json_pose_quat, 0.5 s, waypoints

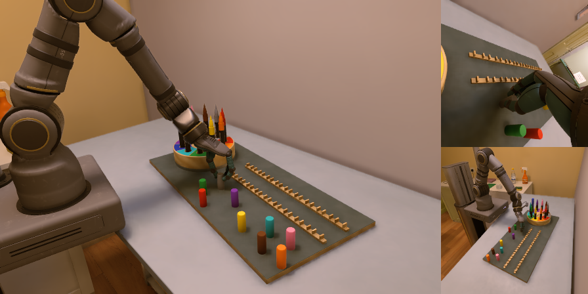R 439 -57 51, 0 0 -100, 64 -77 0, 10, tips 13 28 104, 18 49 105, 3 52 105. Base. Camera 63 -745 474, 44 80 -40, 86 -51 -7
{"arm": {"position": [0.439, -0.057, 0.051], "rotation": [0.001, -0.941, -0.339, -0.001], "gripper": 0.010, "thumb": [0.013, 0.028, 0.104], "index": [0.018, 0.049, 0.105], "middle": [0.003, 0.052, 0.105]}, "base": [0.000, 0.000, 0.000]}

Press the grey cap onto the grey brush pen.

{"arm": {"position": [0.440, -0.054, 0.076], "gripper": 0.000, "thumb": [0.014, 0.038, 0.101], "index": [0.018, 0.043, 0.104], "middle": [0.003, 0.047, 0.104]}}
